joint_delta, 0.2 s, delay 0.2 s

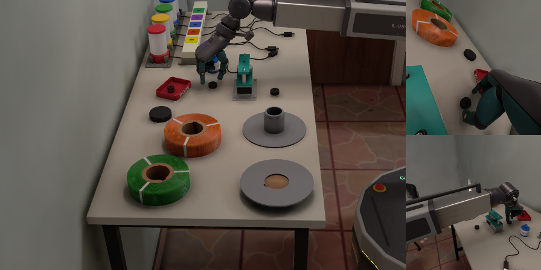R joints 6 96 173 20 -64 -34, 792 -14 33, 0 0 -100, 91 40 0, 22, tips 15 19 122, 15 76 123, 6 36 87, -8 32 78, -18 32 70. Torso joints 489. Base. Camera 756 1606 954, 4 -82 -57, -100 0 -6

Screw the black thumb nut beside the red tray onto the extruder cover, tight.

R500485499502514495493t500506500i500494500m500500500r500500500l500500501 B500500500
